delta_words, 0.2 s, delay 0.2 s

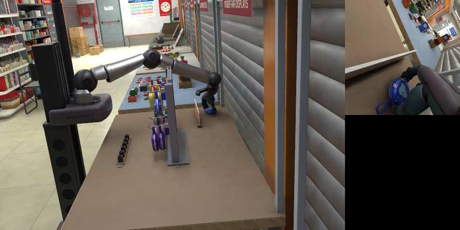R 171 592 1922, 23 96 12, -46 0 89, 62, tips 15 9 125, 24 86 126, 6 86 125, -9 40 60, -21 39 54. Base. Camera 617, -3 30 95, 100 9 0

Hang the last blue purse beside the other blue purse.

R left 3 up 95 near 39 tipaway 1 cw 12 tipright 6 close 15t501513499i499493500m500493499r499501497l500502497 B500500500
